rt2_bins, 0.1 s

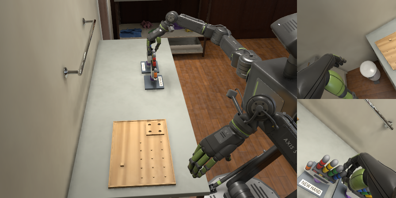R 335 -730 214, 0 -3 -100, 98 -19 1, 3, tips 13 38 123, 26 64 126, 5 49 122, -10 43 56, -22 42 51. L 456 223 336, 0 0 -100, -100 0 0, 96, tips 15 12 123, 21 -106 124, 4 -106 125, -13 -107 122, -28 -104 102. Base. Camera 758 646 949, -21 -76 -61, -96 28 -1

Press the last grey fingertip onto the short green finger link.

0 128 128 128 128 128 128 225 128 126 128 128 130 128 128 130 128 128 128 128 128 128 128 128 128 128 128 128 128 0 128 128 128 128 128 128 128 128 128 128 128 128 128 128 128 128 128 128
